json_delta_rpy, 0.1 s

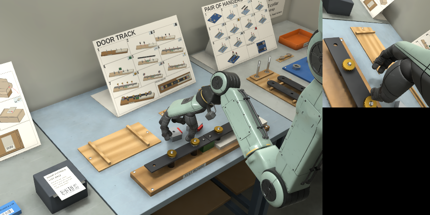R 543 64 936, 1 0 -100, 76 65 1, 46, tips 9 27 147, 31 93 150, 8 93 150, -13 48 79. Base. Camera -367 663 1812, 71 -41 -57, -48 -88 4

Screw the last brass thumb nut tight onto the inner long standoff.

{"arm": {"position": {"x": 5.4, "y": -6.1, "z": 0.1}, "grip": 0.74, "thumb": {"thumb_x": 2.4, "thumb_y": -2.2, "thumb_z": -0.3}}}
